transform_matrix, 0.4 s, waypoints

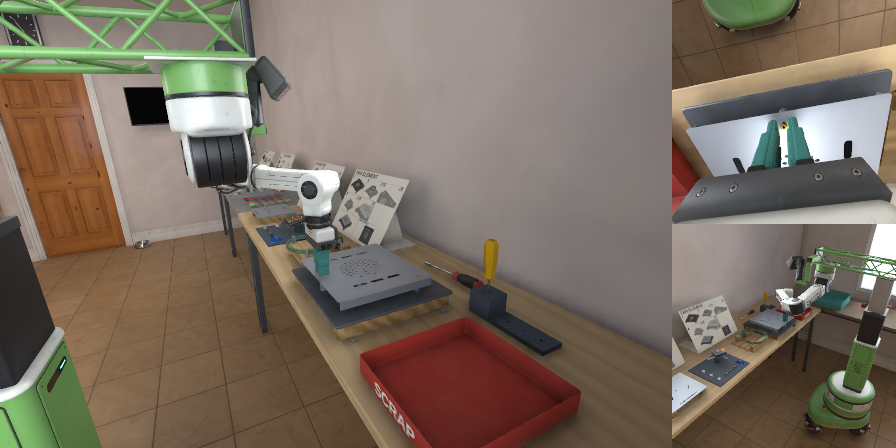R 557 103 107, 0 0 -100, -1 100 0, 15. Base. Camera 290 -669 479, 36 89 -29, 92 -39 -5
matrix: -1.000 -0.006 0.004 0.557 -0.006 1.000 -0.001 0.103 -0.004 -0.001 -1.000 0.107; gripper: 0.015
base: 0.000 0.000 0.000

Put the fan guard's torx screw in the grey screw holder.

matrix: -1.000 -0.006 0.004 0.557 -0.006 1.000 -0.001 0.103 -0.004 -0.001 -1.000 0.100; gripper: 0.000
